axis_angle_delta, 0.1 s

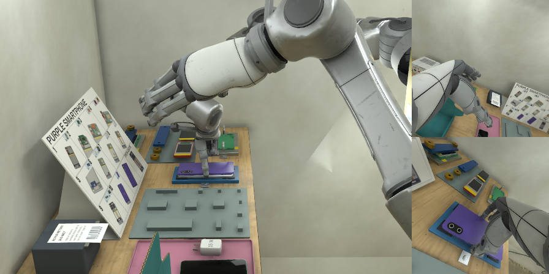R 594 -364 33, -1 2 -100, -6 -100 -2, 50, tips 11 5 134, 16 93 134, 7 49 68, -11 46 60. L 612 264 442, 33 -71 -62, -89 -45 5, 104, tips 9 10 133, 25 -112 135, 7 -113 135, -11 -113 131. Base. Camera 580 985 653, 1 -93 -36, -100 1 -4

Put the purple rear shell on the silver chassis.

right position: 0.2 -0.1 -0.2; rotation: 0.35 -0.94 -0.01 0.4; gripper: 3.5; thumb: 0.1 1.3 0.0; index: 0.0 -1.2 -0.1; middle: 0.0 0.0 0.0; ring: 0.0 0.0 0.0
left position: 0.0 0.0 0.0
base: 0.0 0.0 0.0
